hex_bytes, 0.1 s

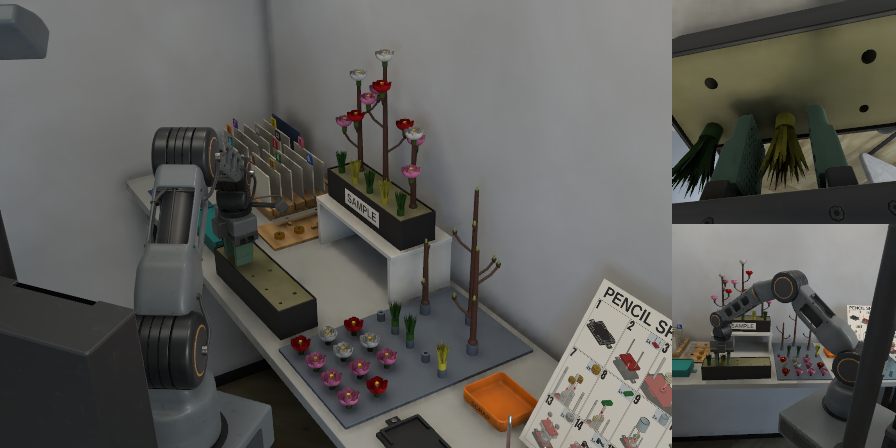R -236 927 1577, -1 100 2, 52 2 -85, 36. Camera 1816, -2 48 88, 100 3 0

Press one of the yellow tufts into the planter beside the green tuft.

800800800800800800907
